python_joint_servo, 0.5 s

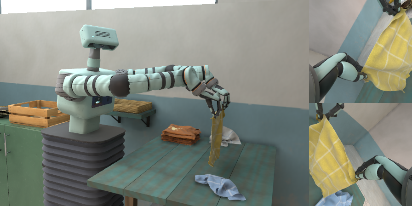R joints 96 35 -68 64 82 -70 58, 693 -47 1079, 16 0 -99, 95 29 15, 0, tips 14 41 104, 19 48 105, 3 42 105. L joints 97 50 -76 71 88 -65 49, 696 163 1081, 16 10 -98, -95 29 -13, 0, tips 12 -32 105, 17 -41 105, 4 -38 105. Torso joints 248. Base. Camera 931 -1255 1324, -39 91 -16, 92 40 3
right.servo_j([1.683, 0.607, -1.193, 1.118, 1.433, -1.228, 1.004])
right.gripper.move(0.000)
right.move_thumb(0.014, 0.041, 0.104)
right.move_index(0.019, 0.048, 0.105)
right.move_middle(0.003, 0.042, 0.105)
left.servo_j([1.700, 0.869, -1.335, 1.238, 1.538, -1.143, 0.852])
left.gripper.move(0.000)
left.move_thumb(0.012, -0.032, 0.105)
left.move_index(0.017, -0.041, 0.105)
left.move_middle(0.004, -0.038, 0.105)
torso.move(0.248)
base.move(0.000, 0.000, 0.000)

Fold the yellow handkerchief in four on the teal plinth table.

right.servo_j([1.600, 0.672, -1.238, 1.339, 1.206, -1.176, 1.198])
right.move_thumb(0.014, 0.049, 0.101)
right.move_index(0.018, 0.043, 0.103)
right.move_middle(0.004, 0.039, 0.103)
left.servo_j([1.631, 0.949, -1.383, 1.453, 1.291, -1.034, 1.042])
left.move_thumb(0.014, -0.044, 0.102)
left.move_index(0.017, -0.034, 0.102)
left.move_middle(0.003, -0.036, 0.103)
torso.move(0.250)
